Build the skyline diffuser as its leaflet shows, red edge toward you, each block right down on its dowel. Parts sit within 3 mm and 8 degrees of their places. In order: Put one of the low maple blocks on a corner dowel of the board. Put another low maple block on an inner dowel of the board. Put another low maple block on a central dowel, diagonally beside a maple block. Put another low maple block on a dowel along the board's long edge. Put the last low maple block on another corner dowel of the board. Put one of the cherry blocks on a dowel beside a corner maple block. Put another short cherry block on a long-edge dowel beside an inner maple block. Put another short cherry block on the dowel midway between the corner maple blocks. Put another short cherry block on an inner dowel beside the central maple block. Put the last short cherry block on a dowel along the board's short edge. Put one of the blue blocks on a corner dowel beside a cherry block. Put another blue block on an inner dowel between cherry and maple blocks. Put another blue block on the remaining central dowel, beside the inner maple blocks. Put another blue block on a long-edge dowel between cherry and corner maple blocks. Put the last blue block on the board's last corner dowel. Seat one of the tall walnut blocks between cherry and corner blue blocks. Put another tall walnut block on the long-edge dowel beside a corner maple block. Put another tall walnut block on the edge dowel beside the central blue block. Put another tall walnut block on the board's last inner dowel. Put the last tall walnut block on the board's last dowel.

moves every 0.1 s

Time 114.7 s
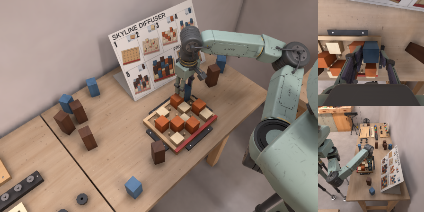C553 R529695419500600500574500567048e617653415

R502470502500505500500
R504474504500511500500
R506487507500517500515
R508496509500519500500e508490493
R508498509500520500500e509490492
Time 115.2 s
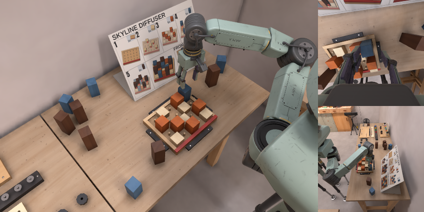C553 R532686422500600500589500546059e619646412

R508499508500519500500
R508499508500520500500
R508499508500519500500
R508500508500519500500
R507500508500519500500
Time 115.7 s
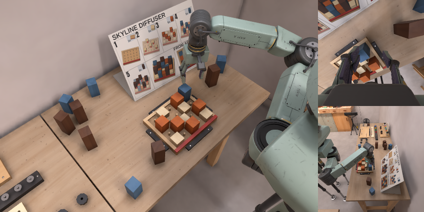C553 R536686426500600500599500511062e623643408

R508500509500519500500
R512500512500517500500
R517499518500514500500
R526499528500509500500
R534499536
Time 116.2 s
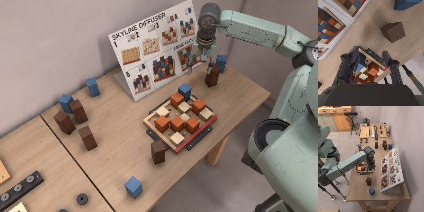C553 R546685436500600500599500486063e628642405

R538499540e516506493
R540499542
R538500541
R538502541
R535506537
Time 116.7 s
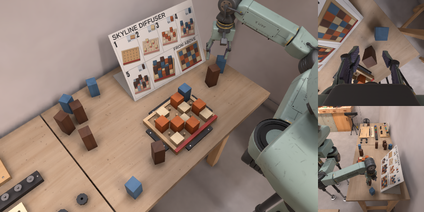C553 R568686458499600499599500486063e635647403

R532510533
R520512521
R509512510
R502507503
hold
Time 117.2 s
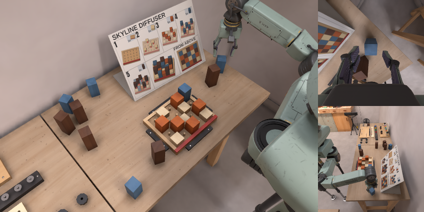C553 R575691466500600500599500487063e636651403

R499500500
hold
R499502500
R500512500
R500521500500500500488
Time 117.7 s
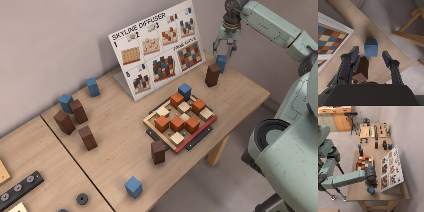C553 R575694466500600500599500487063e637651403

R499523500
R499518500500500500467
R500510500
hold
R500501500
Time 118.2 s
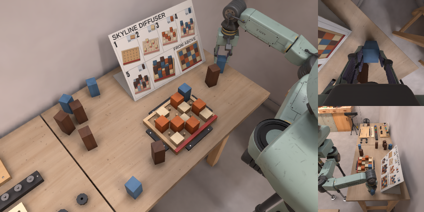C553 R575700466500600500599500487040e638655403

hold
hold
R500482499500498500500
R499463498500496500500
R497451495500492500500
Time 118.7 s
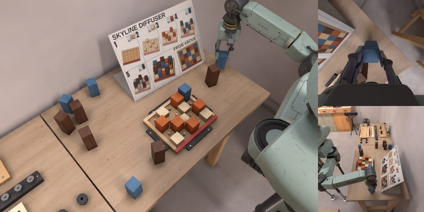C553 R575690465500600500600500491039e637652403

R495451492500488500500
R494459490500485500500
R494468490500483500500
R494476489500482500500
R494482489500482499500
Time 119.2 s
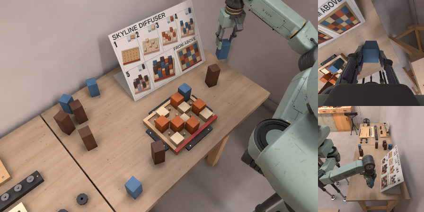C553 R571672460500600500598500521039e633644402

R494486489500482500500
R494488489500482500500
R494491489500482500500
R493493488500482500500
R494495488499481500500e499499500
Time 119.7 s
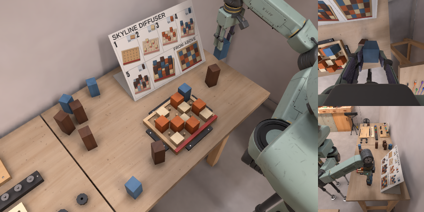C553 R568666454500600501585500553039e632643402

R493496487499483500500
R489498479500487500500
R483500470500491500500
R479503461500495500500
R476506457
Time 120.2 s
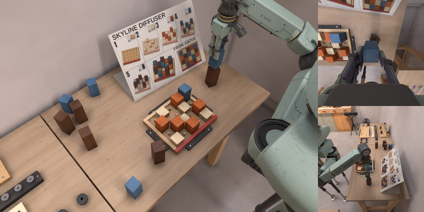C553 R559667439500600501574499568039e633642402

R475508454e499495498
R475508454e497492498
R475508454e494492500
R474508455e491492502
R474509454e488491503
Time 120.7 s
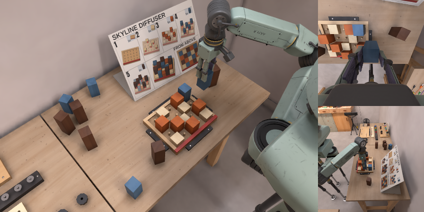C553 R546671414500600501574499568039e631638401

R475511454e486490503
R477513458e486491504
R480515464e486493504
R487514477
R494512489
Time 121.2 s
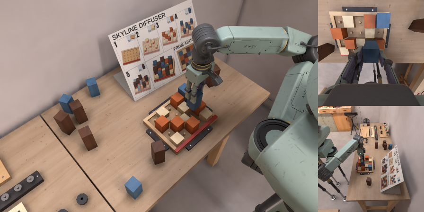C553 R536678397500600501574499568039e624634403

R498508496
R499504499
R499502500
R500502500
hold
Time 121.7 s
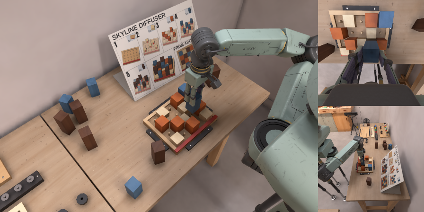C553 R535681396500600500574500567039e624635404

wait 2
R500501500
R501504500
R501515499
R501525500e502516508
R500527500e500524513
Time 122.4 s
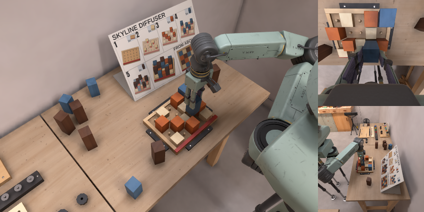C553 R536687396500600500574500567039e625639405

R500524500e499522511
R500519500
R500515500
R500509500
hold
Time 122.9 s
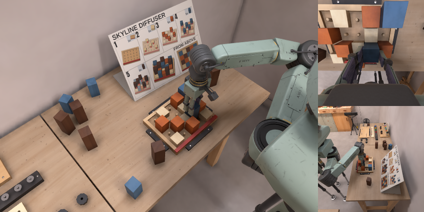C553 R536696396499600501574500567039e625646408

hold
R500501499500500500510
R500501499500500500508
hold
hold
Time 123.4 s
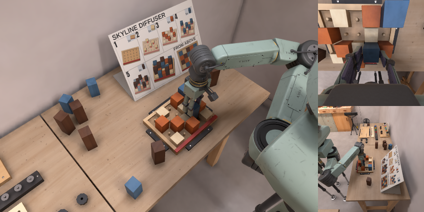C553 R536696396500600501574500567047e625646408

hold
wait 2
R499481499
R497463495500499500515
R487464482500496499500
R477476468500494499500e468476504
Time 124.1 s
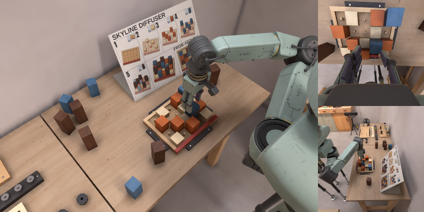C553 R532684391500600500571500570055e621640408

R470488459499493499500e456485511
R468496455499493500500e449494514
R468501455e444500514
R469503456e441501511
R468503455e436505508
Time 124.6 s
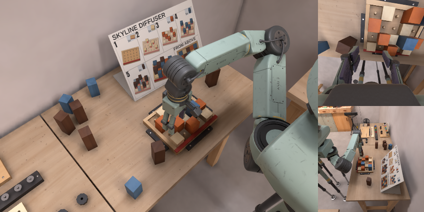C553 R515682367501600500566499575063e593636414

R468503455e433508504
R468502455e434505497
R468502456e437504491
R468502455500499501500e437504485
R468503456e444500480
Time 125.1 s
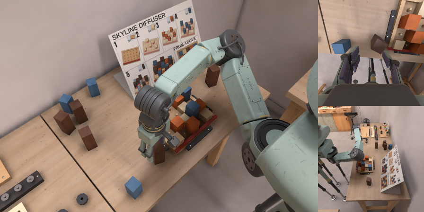C553 R497684343501600501565499576063e557638412

R468504456e443506477
R469505457e447508475
R471509460e457502473
R475512466
R484513478
